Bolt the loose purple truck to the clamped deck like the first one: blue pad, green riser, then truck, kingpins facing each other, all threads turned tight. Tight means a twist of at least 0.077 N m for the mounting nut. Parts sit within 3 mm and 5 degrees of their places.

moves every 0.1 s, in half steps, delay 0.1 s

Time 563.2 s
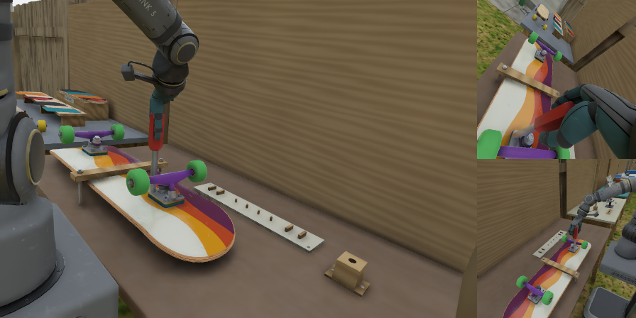C517 R457538406499600500465500594039t512514605i518565605m504565605e444469312

Rt501506500i500492500m500492500
R502502499499502498500i500490500
Rt500505500i500495500
Rt500504500i500496500m500496500
R503498501500502500500t500504499i499496499m500499499
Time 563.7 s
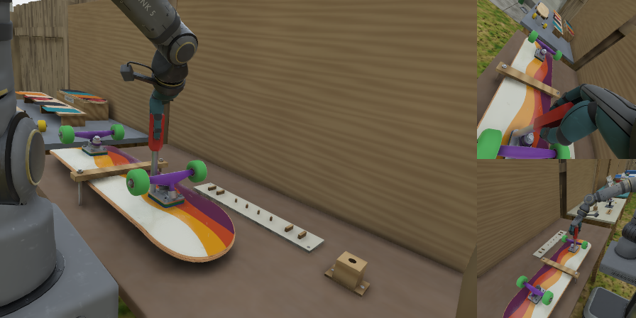C517 R457538406500600500465500594026t513519605i518557606m504558605e444469312

R503496501500504500500t501515496i499489497m500495498
R503496501500506500500t502525491i499483494m500492497
R502496499500512500500t503528489i499481493m500491496
R502498499500530500500t503528489i499480492m500489496
R502498499500550500500
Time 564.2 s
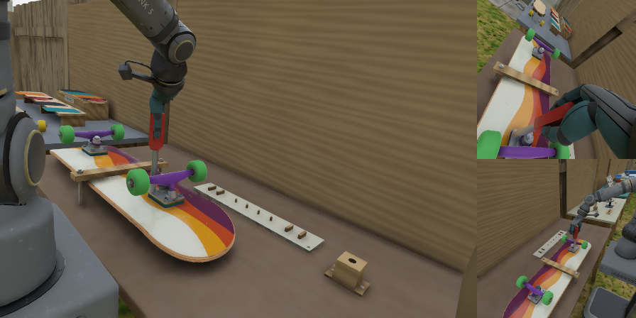C517 R458538406500600500470500595022t512522604i517556605m504556605e443469311

R503498501502564499500t504527490i500480493
R503498501502568499500t506525491i500483494m501490497
R501498502502550499500t508523492i499485495m501492497
R500498500500528500500t509519494i498488496m500493498
R502498499t511516496i498490497m500494498
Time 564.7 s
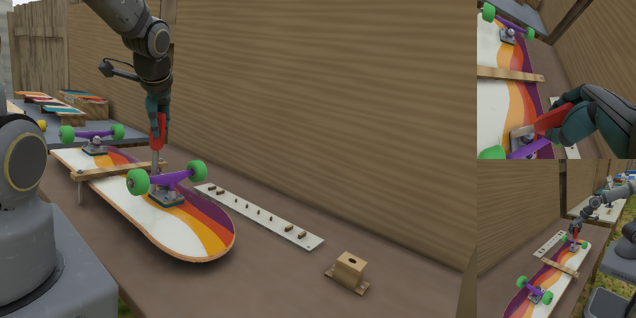C517 R457538406500600500510500599020t506522604i519554605m504556605e436469307

Rt512514496i499491497m500495498
Rt513512497i499492497
Ri499492498m500496499
R503500501t506506499i499495499m500498500
R502502499500500500500t499501500i500499500m500501500
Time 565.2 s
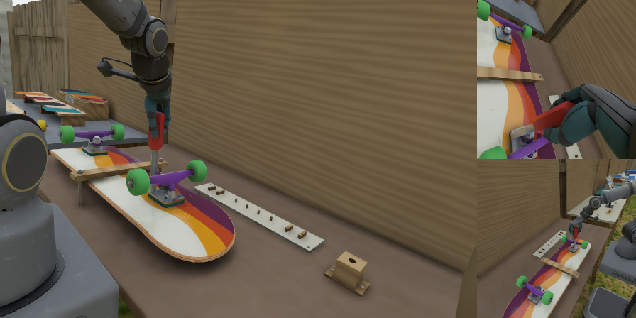C517 R458538406500600500512500599021t509522604i519556605m503555605e436469307

R502504499500496500500t498499500i499500500m500502500
R502504499500490500500t498499500i500501500m500503500
R502504499498468501500t500498500i500502500m500503501
R503502501498430501500t500498500i500502500m500503500
R503500501500410500500t502493500i500508500m500508500
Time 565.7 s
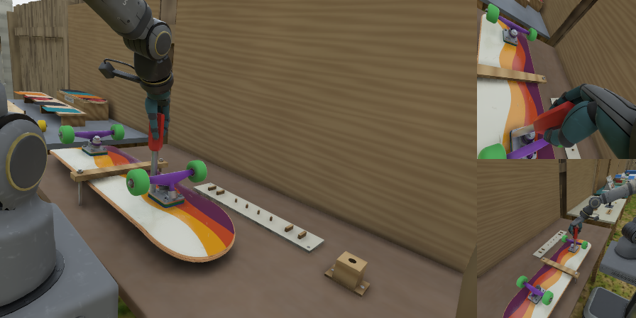C517 R457538406500600500501500600026t506519604i519557606m503558605e437469308

R503500501502430499500t504494500i499507500m500506500
R503498501t505496500
hold
R502498499500498500500m500501500
Rt501500501
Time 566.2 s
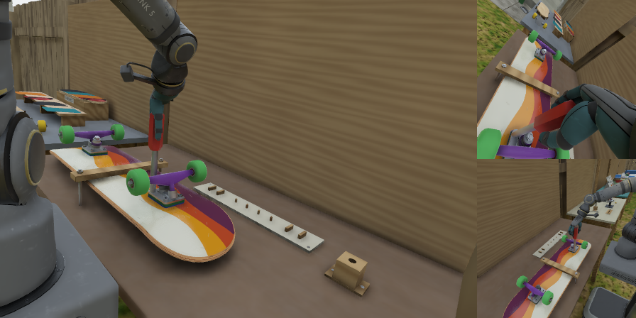C517 R458538406501600500465500594038t511514604i518565606m503564605e443469312

hold
hold
Rt501500500
Rt501506500i500494500m500494500
Rm500489500
R500500500499502503500t500506500i500494500m500495500
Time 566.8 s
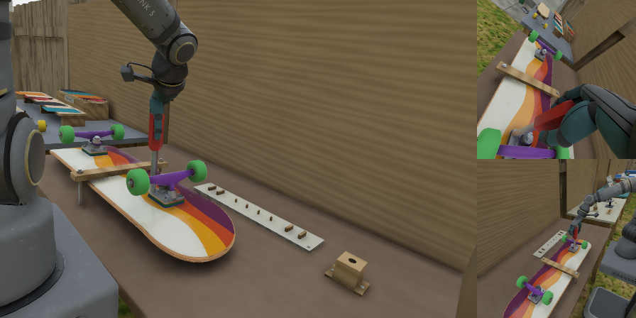C517 R458538406501600500465500594033t513516605i518562606m503562605e443469312

Rt500505500i500494500m500495500
Rt500505500
R503496501500502500500t500506498i499496498m500498499
R503494501500506500500t501517495i499490497m500495498
R503494501500512500500t503526490i499484494m501492496
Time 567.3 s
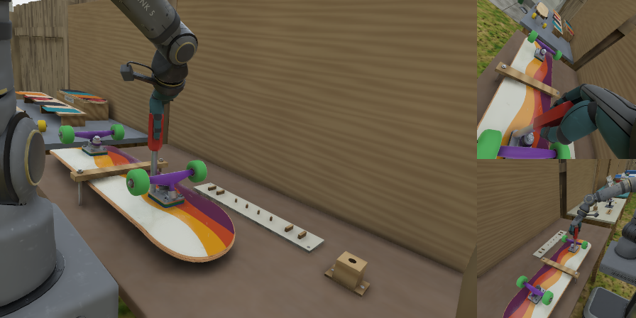C517 R457538406500600500466500594024t513520605i518557605m503556605e443469312

R502496499500524500500t503526490i499483494m501491496
R502498499500544500500t503526490i499481494
R502500499500558500500t503526490i499481493m500491497
R502500499500568500500i500482494
R502500499500558500500t506523492i500484494m500492497
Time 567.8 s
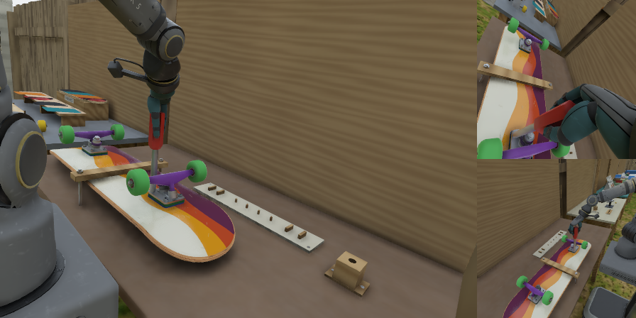C517 R458538406500600500492500600020t509523604i518556605m503556605e440469309

Rt509520493i499486495
R503500501500516500500t510517495i497489496m501495498
R503498501t511515496i497490497
Rt512514496i498491497m500496499
Rt513514496
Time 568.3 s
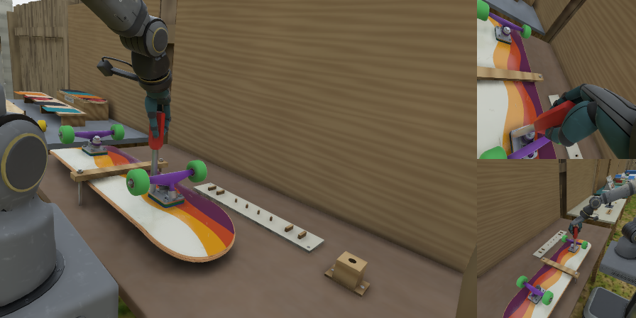C517 R457538406500600500513500599020t507523604i519555605m504555605e435469308

R502500499t510511498i499493498m500497499
R502502499t502504500i499497500m500499500
R502504499500498500500t499500500i499500500m500501500
R502504499500492500500t499499500i500501500m500502500
R503504501500478500500t500498500i500501500m500503500
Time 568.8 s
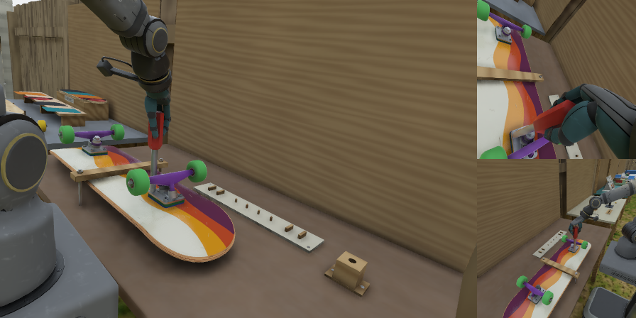C517 R457538406500600500512500599022t506522604i519557605m503555605e435469307

R503502501500442500500t500498500i500502500m501503500
R503500501500410500500t501494500i500506500m500506500
R503500501501418502500t504493500i500507500m500507500e548500530
R503500501503450501500t505495500i499505500
hold
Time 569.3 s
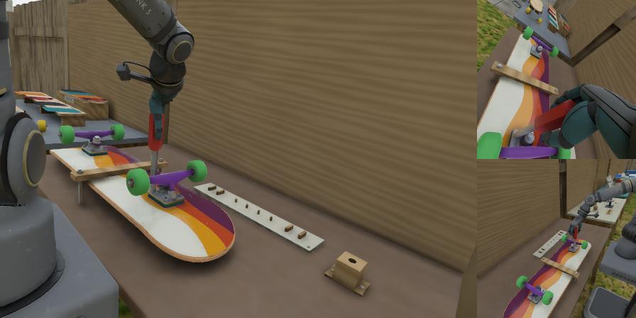C517 R457538406499600500468500595036t509515604i519564605m504563605e443469311

Rt503499500
R502498499
hold
hold
hold
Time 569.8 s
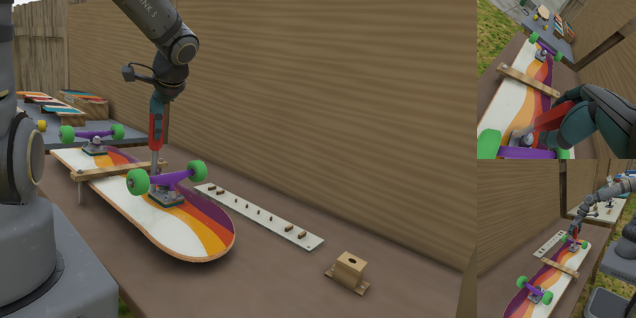C517 R458538406499600500464499593038t512514604i518565605m503564605e444469312

Rt501506500i500495500m500496501
Rt500506501i501497501
Rt500506501i501497501
Rt501507501i500497501m500497501
Rt501508500i500496500m500496501
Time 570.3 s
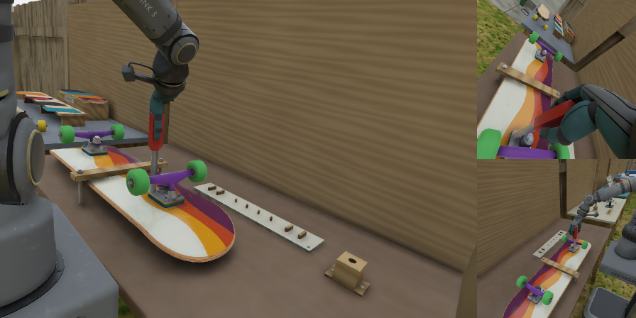C517 R458538406500600500464499593029t513520605i519561606m504561606e444469312

Rt501508500i500495500
Rt501511498i500495500m500495500
Rt501511498i500494499m499495499
Rt501511498
Rt500512498i499494499
hold
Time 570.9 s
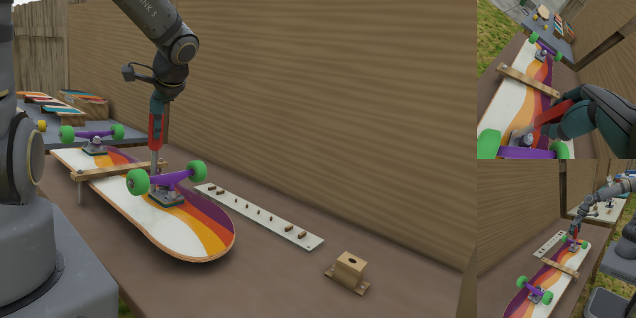C517 R458538406500600500464499593023t514524606i519559607m502558607e444469312

Rt499511498
hold
hold
R502490499
R502478499
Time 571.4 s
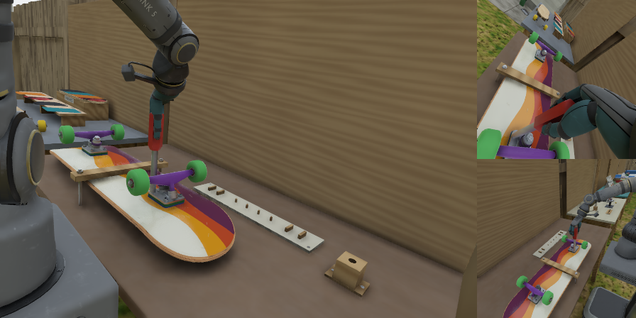C517 R458538406500600500464500593022t512525606i518560607m502558607e444469312

R503456501
R504438501500500500500
R513424500498494501500
R528420496500486500500
R559440494501472502500
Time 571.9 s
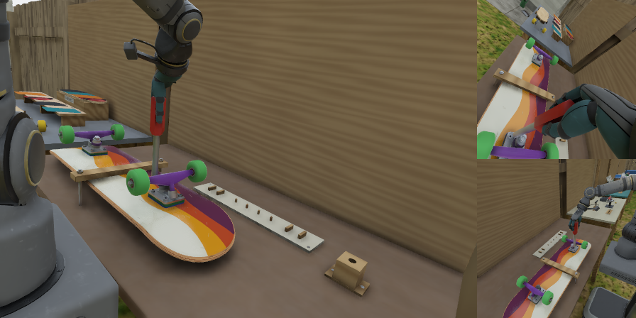C517 R459527406500600500463500593022t512525606i518560607m502558607e444470310

R586466491501458502500
R590488492499456504500
R576494495501462502500
R546492499504476499500e445502615
hold
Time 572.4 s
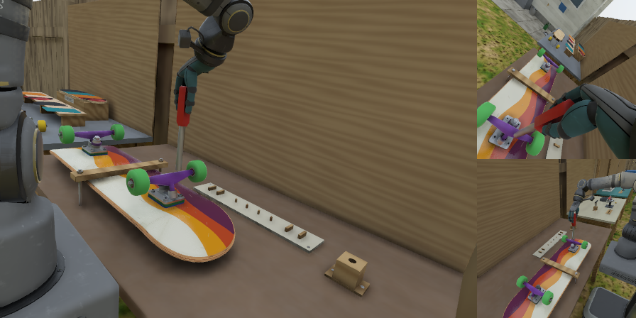C517 R474521404497600499440499580022t512525606i518560607m502558607e440468327

hold
hold
hold
R502500499
R502512499498504501500
R499532498496508501500
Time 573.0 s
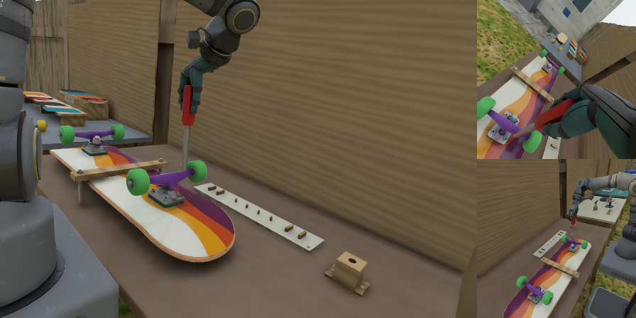C517 R475521404498600501437498578022t512525606i518560607m502558607e436468335

R499552498494510500500
R499568498496508499500
R499568498
R500558500
R502538499
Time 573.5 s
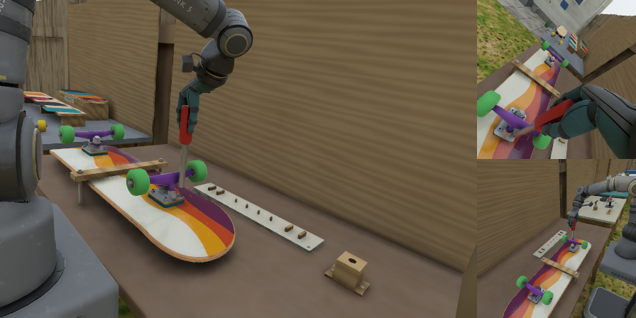C517 R475533404498600498441500581022t512525606i518560607m502558607e435468337

hold
hold
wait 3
R501500502
R501502502
R500502500501502502500
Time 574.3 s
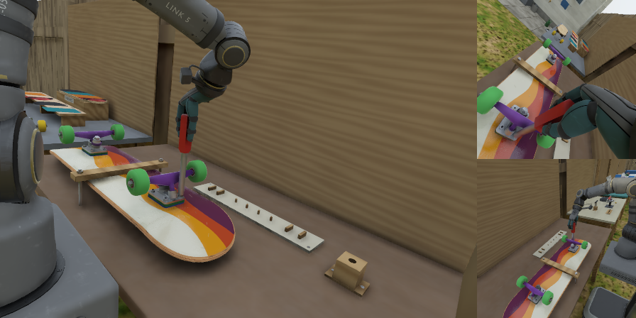C517 R475536404498600498441501581022t512525606i518560607m502558607e434469339

R502504499501506502500
R502504499500514500500
R501504497500520500500
R501504497500526500500
R501504497500528500500
